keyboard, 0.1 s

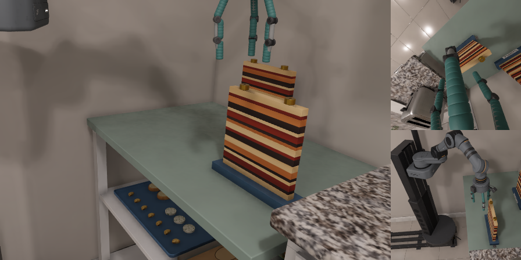R 114 95 763, 5 100 -1, -62 4 78, 99. Base. Camera 442, 2 34 94, 100 -5 0

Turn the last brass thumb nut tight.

> a2 r1
